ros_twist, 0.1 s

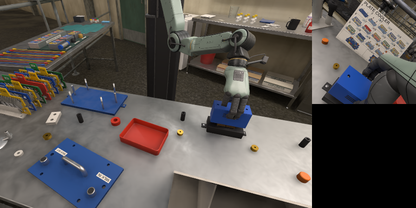R 544 389 118, 0 -1 -100, 100 -4 0, 54, tips 20 16 149, 30 89 150, 8 89 150, -13 50 71. Camera 1079 192 518, -77 -16 -62, -21 98 2

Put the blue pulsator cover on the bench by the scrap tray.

twist: {linear: {x: 0.000, y: 0.000, z: 0.040}, angular: {x: 0.00, y: 0.00, z: 0.00}}
gripper: {position: 0.039}
thumb: {thumb_x: 0.000, thumb_y: 0.000, thumb_z: 0.000}
index: {index_x: 0.000, index_y: 0.000, index_z: 0.000}
middle: {middle_x: 0.000, middle_y: 0.000, middle_z: 0.000}
ring: {ring_x: 0.000, ring_y: 0.008, ring_z: -0.015}
